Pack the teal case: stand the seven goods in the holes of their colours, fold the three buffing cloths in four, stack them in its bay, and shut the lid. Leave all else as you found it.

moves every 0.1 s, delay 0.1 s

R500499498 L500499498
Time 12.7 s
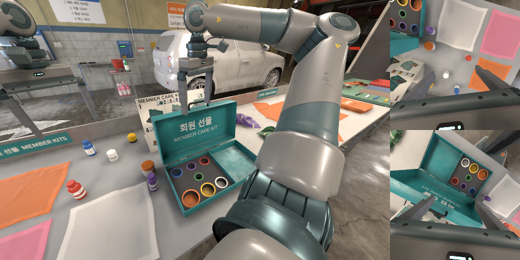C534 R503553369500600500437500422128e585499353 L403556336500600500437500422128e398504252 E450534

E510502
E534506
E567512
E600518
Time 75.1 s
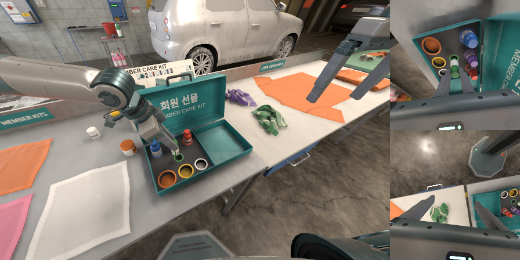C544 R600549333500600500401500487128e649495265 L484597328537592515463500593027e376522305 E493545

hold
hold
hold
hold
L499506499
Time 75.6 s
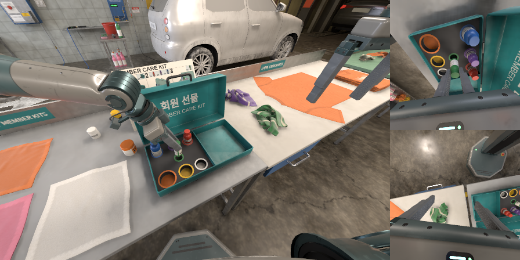C544 R600549333500600500401500487128e649495265 L485598328537592515462500593027e377523306 E493545

L499512498
L499516498
L499515498
L499513498
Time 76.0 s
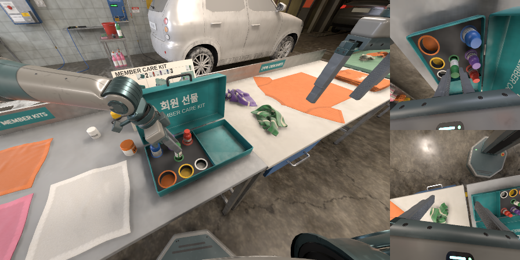C544 R600549333500600500401500487128e649495265 L485602328537592515462500593027e377526307 E493545

L499511498
L500510498
L500510498
L499510499
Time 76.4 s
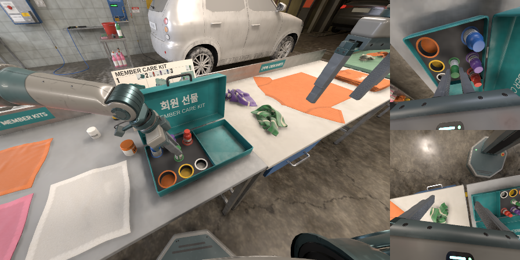C544 R600549333500600500401500487128e649495265 L485606328537592515462500593027e377528308 E493545

L499510499
hold
hold
hold
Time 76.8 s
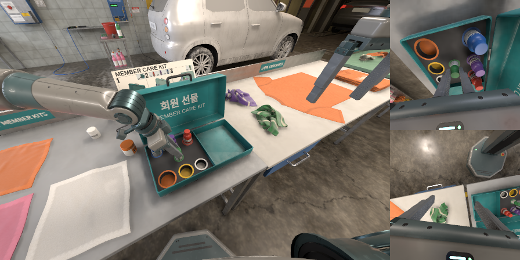C544 R600549333500600500401500487128e649495265 L485609328537592515462500593027e377530308 E493545

L499500499
hold
hold
L499500499500500500515
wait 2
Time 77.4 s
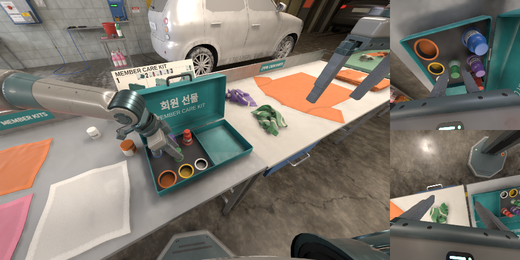C544 R600549333500600500401500487128e649495265 L485609328537592515462500593042e377531308 E493545

hold
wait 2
L498490498e500491497
L497480498
L493465497
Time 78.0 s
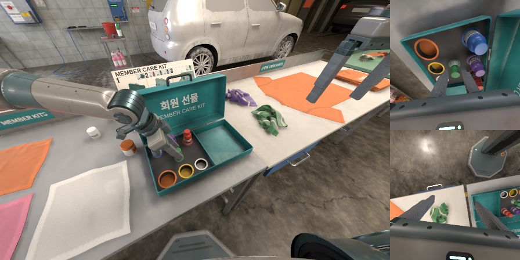C544 R600549333500600500401500487128e649495265 L485608328537592515462500593042e377530308 E493545

L488456494499498501500
L472459490498493503500
L455468485496488506500e475476467
L441482482495483508500e469482461
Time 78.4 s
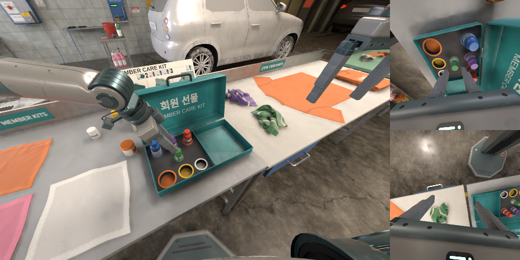C544 R600549333500600500401500487128e649495265 L477594325533593516457501590042e372520300 E493545

L434491480494480509500e467488459
L432497479493479509500e467494458
L431500481493479510500e468498459
L430501487493479509500e469503458
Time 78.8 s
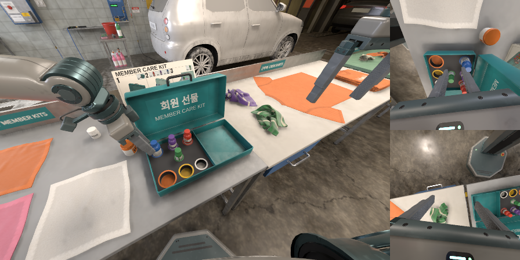C544 R600549333500600500401500487128e649495265 L459592320523596515440501580042e363517289 E493545

L430501496493479509500
L433502510494480507500
L436502522494482505500
L439503531495483504500
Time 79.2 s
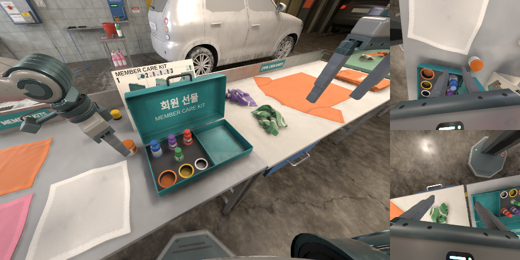C544 R600549333500600500401500487128e649495266 L434592321511599512421501562042e352520274 E493545

L440504534495483504500
L441504536495483504500e493508492
L441504536495483504500e496506496
L441504536496483503500e498504498
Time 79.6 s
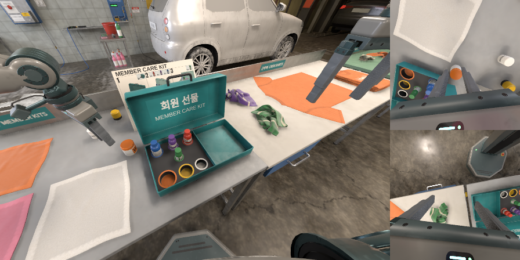C544 R600549333500600500401500487128e650495265 L417593330506600507412502548042e349524270 E493545

L440504536496483503500
L441504537496482503500
L441505537496483504500
L444509539497483503500
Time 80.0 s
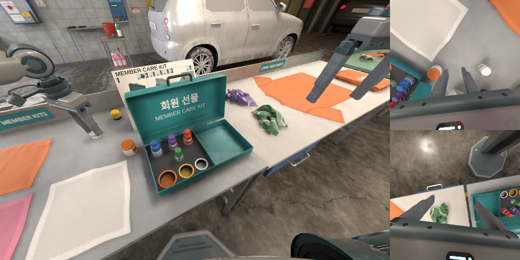C544 R600549333500600500401500487128e650495265 L396594344503600502404502527042e349526270 E493545

L448514541498484503500
L454518540499486502500e510506522
L460520538500488502500
L469517530501491502500
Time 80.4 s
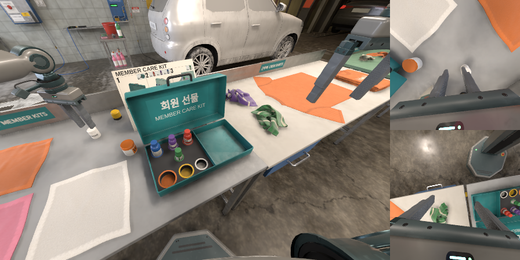C544 R600549333500600500401500487128e650495265 L382599355501600499401501513042e350528274 E493545

L478513522501493501500
L487508513
hold
hold
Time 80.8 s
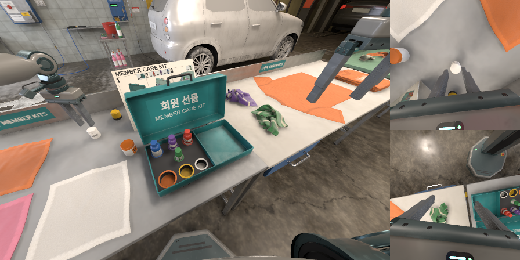C544 R600549333500600500401500487128e650495265 L374603362501600500400501505042e353529279 E493545

hold
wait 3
L501499499
L501499500
hold
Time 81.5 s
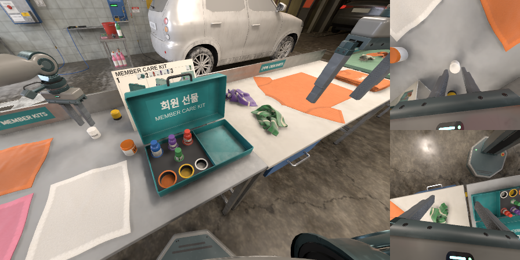C544 R600549333500600500401500487128e650495265 L374603362500600500400500505042e353530280 E493545

hold
hold
L500507499500500500516
L500515498
